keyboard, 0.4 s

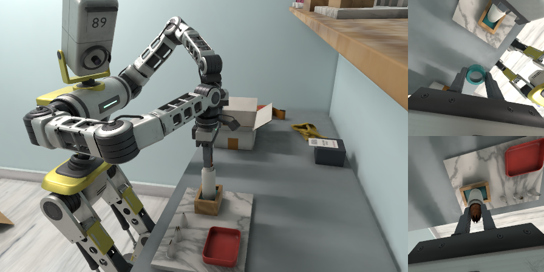R 3 449 811, 0 100 0, -22 0 -98, 24. L 19 393 971, 0 100 0, -100 0 -9, 41. Base. Camera 632, -1 41 91, 100 2 0

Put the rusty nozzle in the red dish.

R> d1 r23 s9 x10 L> x40
